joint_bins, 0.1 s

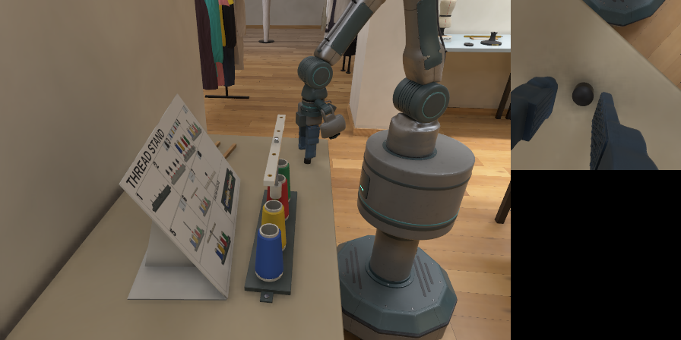R joints -26 10 132 0 38 3, 365 165 40, 0 -1 -100, -40 92 0, 36. Torso joints 22. Base. Camera 378 1143 558, 14 -85 -51, -99 -15 -2

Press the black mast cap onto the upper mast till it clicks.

128 130 129 128 124 128 103 128 128 128 128
